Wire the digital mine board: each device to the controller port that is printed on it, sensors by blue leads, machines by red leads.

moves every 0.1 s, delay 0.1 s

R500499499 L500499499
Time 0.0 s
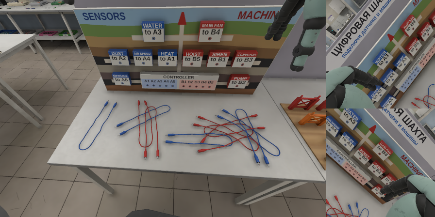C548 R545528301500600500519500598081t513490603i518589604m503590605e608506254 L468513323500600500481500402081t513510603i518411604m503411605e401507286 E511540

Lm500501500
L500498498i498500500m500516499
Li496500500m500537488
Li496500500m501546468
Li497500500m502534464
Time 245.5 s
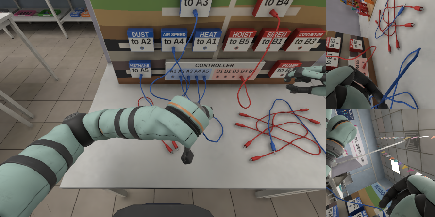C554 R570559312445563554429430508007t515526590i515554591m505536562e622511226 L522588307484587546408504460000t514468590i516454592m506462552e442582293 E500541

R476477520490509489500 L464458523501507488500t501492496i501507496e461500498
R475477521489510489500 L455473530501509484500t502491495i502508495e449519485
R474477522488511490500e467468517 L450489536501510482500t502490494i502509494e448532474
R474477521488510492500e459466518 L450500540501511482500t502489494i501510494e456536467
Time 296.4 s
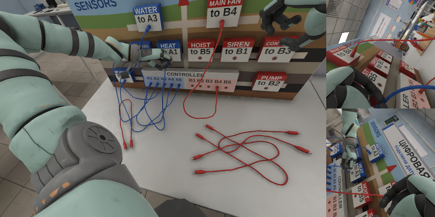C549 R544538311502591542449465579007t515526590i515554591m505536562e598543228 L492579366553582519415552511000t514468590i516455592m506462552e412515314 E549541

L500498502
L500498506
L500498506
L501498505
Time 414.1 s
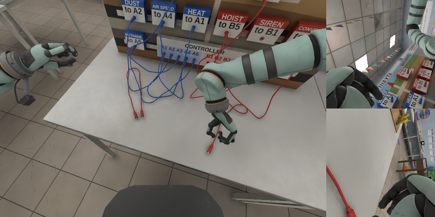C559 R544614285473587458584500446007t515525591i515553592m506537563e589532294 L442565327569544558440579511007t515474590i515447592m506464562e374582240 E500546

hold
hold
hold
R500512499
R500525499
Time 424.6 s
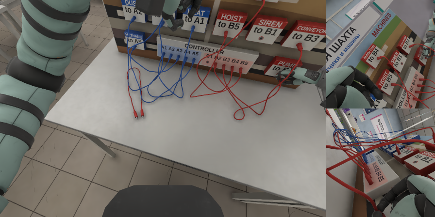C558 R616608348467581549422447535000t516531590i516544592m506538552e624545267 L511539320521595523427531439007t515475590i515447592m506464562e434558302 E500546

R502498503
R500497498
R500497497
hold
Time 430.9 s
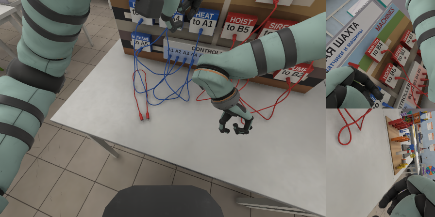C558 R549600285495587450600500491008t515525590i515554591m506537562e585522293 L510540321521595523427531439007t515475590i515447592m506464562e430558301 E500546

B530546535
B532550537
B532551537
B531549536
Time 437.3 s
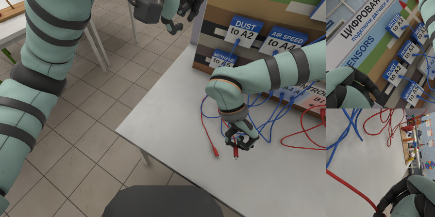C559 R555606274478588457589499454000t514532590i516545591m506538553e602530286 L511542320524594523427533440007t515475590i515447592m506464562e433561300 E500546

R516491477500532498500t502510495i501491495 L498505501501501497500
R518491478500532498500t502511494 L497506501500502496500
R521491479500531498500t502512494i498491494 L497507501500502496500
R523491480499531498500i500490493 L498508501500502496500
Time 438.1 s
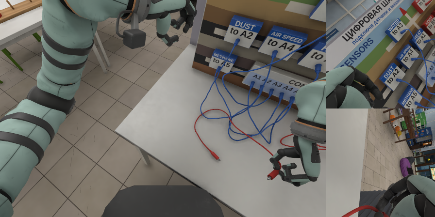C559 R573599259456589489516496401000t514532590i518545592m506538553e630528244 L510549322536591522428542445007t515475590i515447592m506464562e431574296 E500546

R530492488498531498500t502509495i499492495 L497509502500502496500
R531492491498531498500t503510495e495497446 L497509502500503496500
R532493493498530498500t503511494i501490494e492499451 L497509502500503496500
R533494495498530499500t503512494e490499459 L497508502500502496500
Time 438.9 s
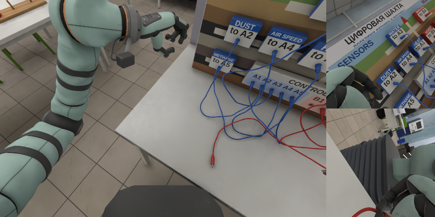C558 R603594255466591525428492432000t512533590i516545592m506538553e625525198 L509557325550585519430552451007t515475590i515447592m506464562e431590288 E500546

R533496508498531500500 L497507501500502496500
R533497511499531500500t503505498m500499503e497498496 L497507502500503497500
R532498515499531500500 L498506502500503497500
R530499518499531500500 L498506501500502497500
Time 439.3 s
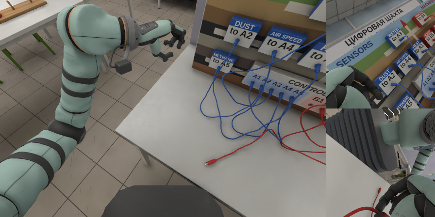C558 R619593260481592535404490474000t512532591i517545592m506537556e623526193 L508561326555582516431556454007t515475590i515447592m506464562e432596285 E500546

R529500521499531500500m500500502e502497506 L498505500500501497500
R527501525499531500500 L498504500500501497500
R524503529499531500500 L498504501500502498500
R521506534499531501500 L498504501500502498500
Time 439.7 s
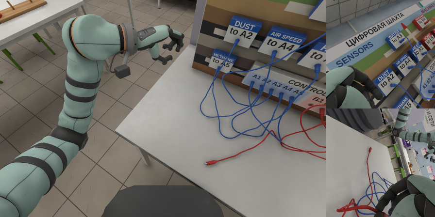C558 R634595273500593537404489527000t512532591i517545592m506537558e624525196 L508564327559579515432559456007t515475590i515447592m506464562e432600281 E500546

R517508539500530501500t503506497i500495497 L498504500500502498500
R508513546500524500500 L498503500501501498500
R499518552500517500500t503507496i501494496m500500499 L498502500500501498500
R485522549501509500500t503506497i501495497e513509540 L499503501500501498500
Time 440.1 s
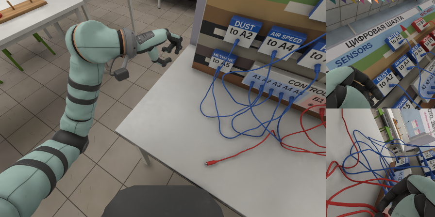C558 R640600290511593534420488558000t512532591i516545592m506537558e627526203 L508566327561578514433561458007t515475590i515447592m506464562e433602279 E500546

R473524541 L499503501500501498500
R471520528 L498501499
R475514515 L498501499500501499500
R485507506
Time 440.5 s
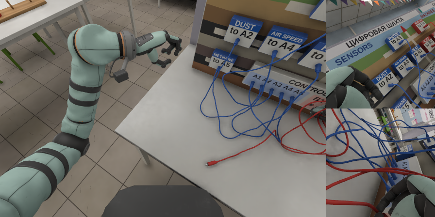C559 R630610305512593534423487562000t512532591i516545592m506537557e631529219 L508567327563576513434562458007t515475590i515447592m506464562e433604277 E500546

R493501501m500500501 L499499498
Rm500500499
Ri501494497m500500498
hold
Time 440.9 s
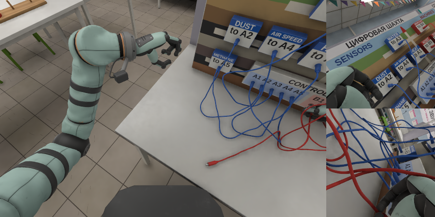C558 R628612306512593534423487562000t512532591i516545592m506537557e632529221 L508568327564576512434562459007t515475590i515447592m506464562e433604277 E500546

Rm500500498
R498497499
hold
Rm500501498
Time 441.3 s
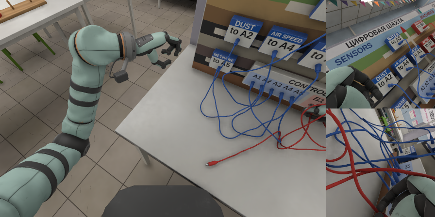C558 R628612306512593534422487562000t512532591i516545592m506537555e632529221 L508568327564576512434562458007t515475590i515447592m506464562e433604277 E500546

hold
R499498500
hold
R499499500 L499500499
R499502500 L498502499498500499500
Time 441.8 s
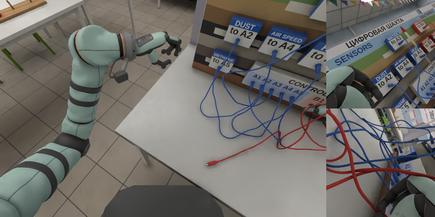C558 R628612306512593534422487562000t512532591i516545592m506538553e632529221 L508568327564576512434562458007t515475590i515447592m506464562e433604277 E500546

R499503500 L497502499497499499500
hold
hold
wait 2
R503497500
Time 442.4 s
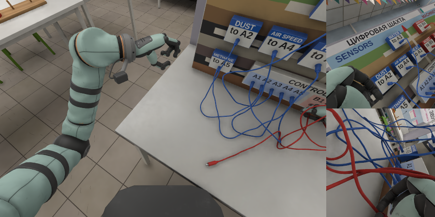C558 R628613307512593535422487562000t512532591i516545592m506538553e632529223 L507569327564576511435562456007t515475590i515447592m506464562e433605276 E500546

R506496502
R505496503e500498509
R503497504e500498510
R501496506e500499509
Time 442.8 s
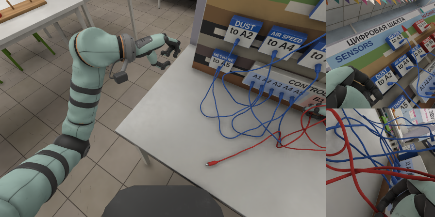C558 R630613308512593534422487562000t512532591i516545592m506538553e632529225 L507569328564576511435562456007t515475590i515447592m506464562e433605276 E500546

R501494508
R503495509t502508496i501493496
R504496509t502509496i502492495 L500499500
R504497507t501511495i502491494
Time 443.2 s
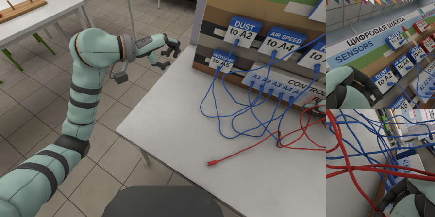C558 R631612311512593534422487562000t515531590i516545592m506538553e632529228 L507569328564576511435562456007t515475590i515447592m506464562e434605277 E500546

Ri502490494
Rt501513494i501489493
R504499505
hold
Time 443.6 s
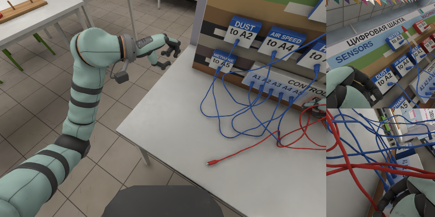C558 R631612312512593534422487562000t515532590i516545592m506538553e633529229 L508569328564576511435562456007t515475590i515447592m506464562e434605278 E500546

R505500506
R503502505
R503500505
hold
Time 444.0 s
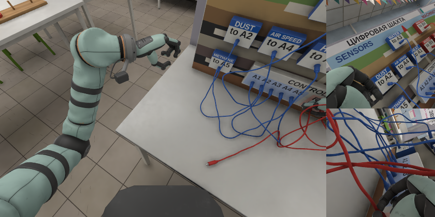C558 R632612313512593535422487562000t515532590i517545591m506538553e632529230 L508569328564576511435562456007t515475590i515447592m506464562e434605278 E500546

hold
R503499504
R501498500
R498497496
R497497495
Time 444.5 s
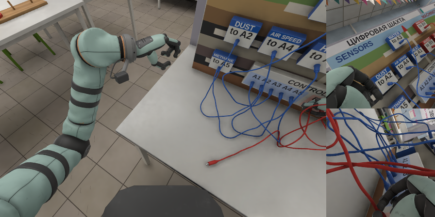C558 R631612312513593535422488562000t515532590i517545592m506538553e632529229 L508569328564576511435562456007t515475590i515447592m506464562e434605277 E500546

hold
Rt501509496i501492495
Rt501510495i501490494
Rt502511494
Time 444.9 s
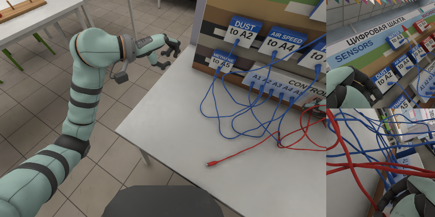C558 R631612311513593535422488562000t514532591i516545592m506538553e632529226 L507569328564576511434562456007t515475590i515447592m506464562e433605276 E500546

Rt502507496i501494496m500500502
Rt501499498i499502498m500499506
Rt500494499i497508499
Rt500493500i497508499m499500505
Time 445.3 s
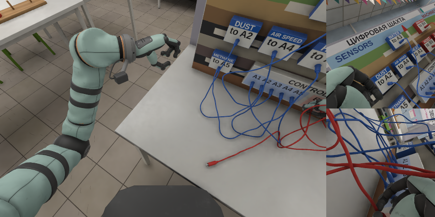C558 R631612311513593534422488562000t514531590i517547592m506537557e632529226 L507569327564576511434562456007t515475590i515447592m506464562e433605276 E500546

Rm499500505
Rt500496501
Rm500500502
R500497498t500497501
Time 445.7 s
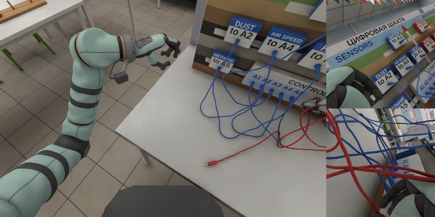C558 R630612311513593535422488562006t514527590i515554591m505536562e632529226 L507569328564576511435562456007t515475590i515447592m506464562e433605276 E500546

R501489494i500499500
R503481489
R511479480t500499500
R519480471500499500500t500501499
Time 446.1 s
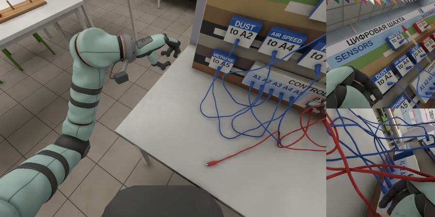C558 R631608308513593535423488562008t514524591i515554591m505536562e631528222 L507569328564576511434562456007t515475590i515447592m506464562e433605276 E500546

R522480461500498500500
R522481452500497499500t500501500
R511482446500493499500
R497483444500489499500
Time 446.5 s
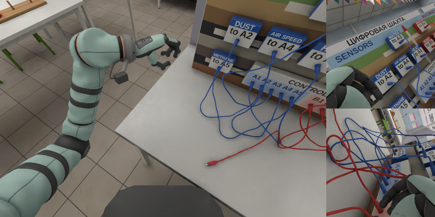C558 R641600292512593535421488560008t515525590i515553591m505536562e628525207 L507569328564576511434562456007t515475590i515447592m506464562e433605276 E500546

R480484447500484499500e482494464
R466487452500478499500e481493470
R457490460501474499500e483482485
R451493469501471499500e484463507
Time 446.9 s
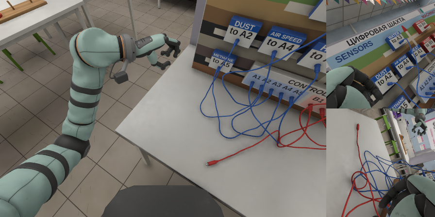C558 R631593267504592538407490535007t515525591i515553591m505536562e617518190 L507569328564576511435562456007t515475590i515447592m506464562e433605277 E500546

R448495477501469499500e487458523
R447498484501468499500e491466528
R449499490502468500500e497481523
R451501493502467500500e504495516
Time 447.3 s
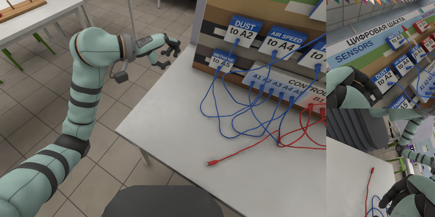C558 R609591258489592539401493489007t515525591i515553591m505536562e612504198 L507569328564576511435562456007t515475590i515447592m506464562e433605277 E500546

R452502497502467500500
R454503500503468501500
R456504503503469501500
R457505505503469500500
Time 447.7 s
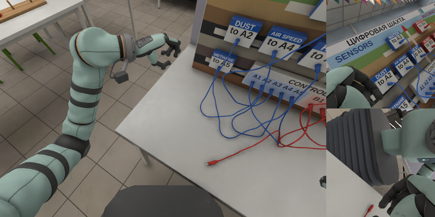C558 R588593257471590532418494443007t515525591i515553591m505536562e618506206 L507569328564576511434562456007t515475590i515447592m506464562e433605277 E500546

R458506507502469501500
R460507509502469501500
R462508511503469502500
R462510513503470502500
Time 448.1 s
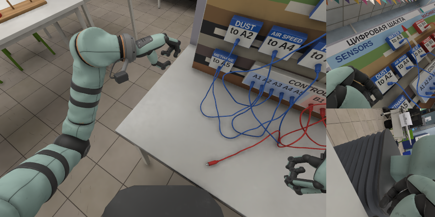C558 R571596260460589519449496414007t515525591i515553591m505536562e626515220 L507569328564576511434562456007t515475590i515447592m506464562e433605277 E500546

R463512514503470502500
R464515515502470502500e496560571 Le501500500
R466520516502470502500
R469524516502472502500
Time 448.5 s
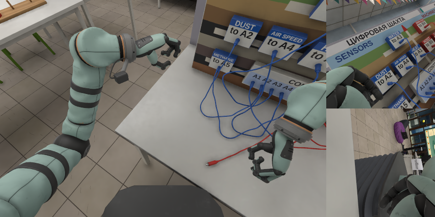C559 R555602266452588501494498400007t515525591i515553591m505536562e631541249 L507569328564576511434561456007t515475590i515447592m506464562e433605277 E500546

R478525511501480502500
R488523505501489501500
R495513501501495500500
R498503499501499500500
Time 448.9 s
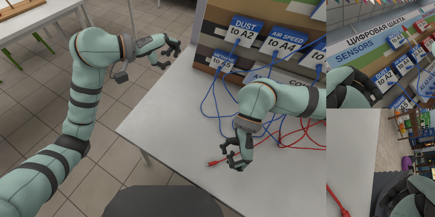C559 R546613270452586487526499403007t515525591i515553591m505536562e621557268 L508569327564576511435562456007t515475590i515447592m506464562e434605276 E500546

hold
hold
hold
hold
R500499499
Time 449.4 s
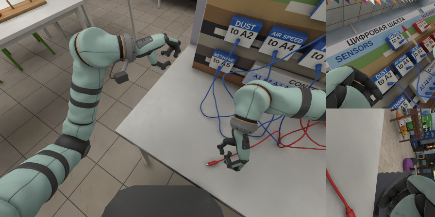C559 R545615271452587487527500404007t515525591i515553591m505536562e621557269 L507569327564576511435562456007t515475590i515447592m506464562e434605276 E500546

hold
R500499499
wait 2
R499512499500499500500
R499525499
R499525499500499500500
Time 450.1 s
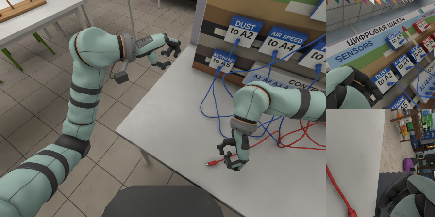C559 R545617271452587486527500404007t515525591i515553591m505536562e620559270 L507569327564576511435562456007t515475590i515447592m506464562e434605276 E500546

R499520499
R500516499
R499512499
R499506499
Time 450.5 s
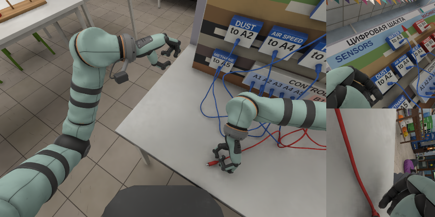C559 R545628271452586486528500404007t515525591i515553591m505536562e618565270 L507569327564576511435562456007t515475590i515447592m506464562e433605276 E500546

hold
Rt500504501i500496501
Rt500504500
hold
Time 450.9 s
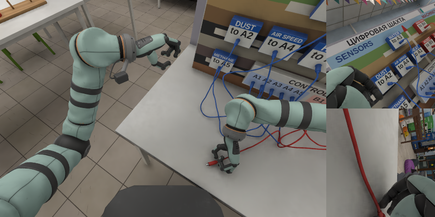C558 R545629271452587486528500404005t514527591i515552591m505536562e619565270 L508569327564576511435562456007t515475590i515447592m506464562e434605276 E500546

Rt501502500i501495500
Rt501502500
Rt500502500i500496500
Rt500503500i500496501
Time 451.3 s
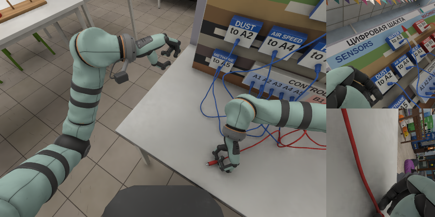C558 R545629271452587486528500404000t514530590i516548591m505536562e619565271 L508569328564576511435562456007t515475590i515447592m506464562e434605277 E500546

Ri500496501
Rt501499500i500501501
Rt501504498i501496498m500500499
Rt502509495i502492496m500500497
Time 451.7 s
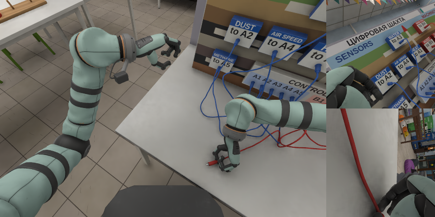C558 R545629271452587486528500404000t514531591i516547591m505536562e619565271 L508569328564576511435562456007t515475590i515447592m506464562e434605277 E500546

Rt502512494i502489494
R500496500i501490495m500500497
R500487500t502510495m500500497
R500475499t501508496i500492496
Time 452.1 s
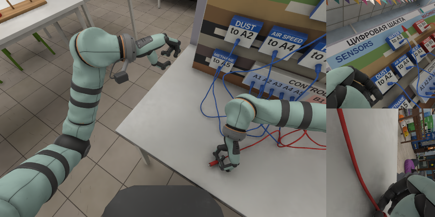C558 R545628271452587486528500404000t515533590i517545590m505537559e619565270 L508569327564576511435562456007t515475590i515447592m506464562e434605277 E500546

R500465499t501505498i500495498m500500497
R499462498i500495498
R498466498t501506497i501494497m500500498
R499476499t501508496i501492496m500500498
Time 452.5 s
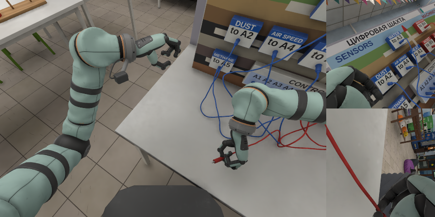C559 R546615271452587486528501404000t514532590i516546591m505537556e621558269 L507569327564576511435562456007t515475590i515447592m506464562e434605276 E500546

R500489499t502509495i502491495
Rt502510494i502490494m500501498
R499498499t502512494i502489494
hold
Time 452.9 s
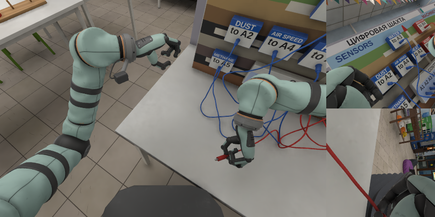C559 R546609271452587486528500404000t514532590i516545591m505537553e621555269 L507569327564576511435562456007t515475590i515447592m506464562e434605276 E500546

Re499506500
Rt502512493e500518497
Re499529494
Re498533493
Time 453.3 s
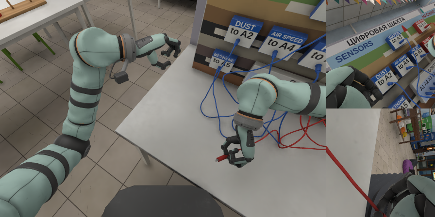C559 R546609271452586486528500404000t514532591i517545592m505538553e621558268 L508569327564576511435562456007t515475590i515447592m506464562e434605276 E500546

Re496533493
Re494534493
R500499498500501499500e494532491
R505495490498509498500e503521480
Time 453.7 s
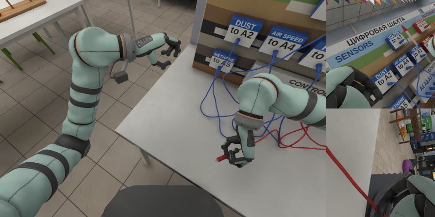C559 R546609270452586486528500404000t514532591i517545592m505538553e620576263 L507569327564576511435562456007t515475590i515447592m506464562e433605276 E500546

R510491481496518498500
R517489475495525498500
R522488473494529498500
R526487472493530498500e523485430
